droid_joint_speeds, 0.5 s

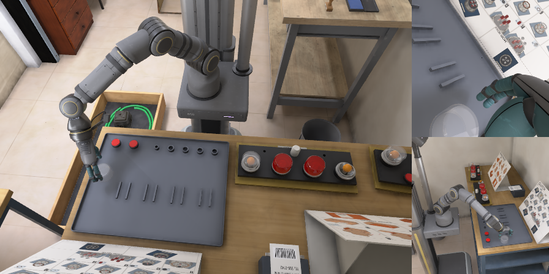R joints 37 36 -11 79 49 55 -86, 496 -297 939, 0 0 -100, 97 26 0, 69, tips 13 -1 105, 20 80 105, 5 80 105. Torso joints 514. Base. Camera 871 110 1735, -55 -8 -83, -10 99 -3

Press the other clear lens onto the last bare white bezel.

[0.00, 0.00, 0.01, 0.04, 0.01, -0.03, -0.03, 0.14, 0.000, 0.000, 0.000, 0.000, 0.000, 0.000, 0.000, 0.000, 0.000, 0.000, 0.000, 0.000, 0.000]
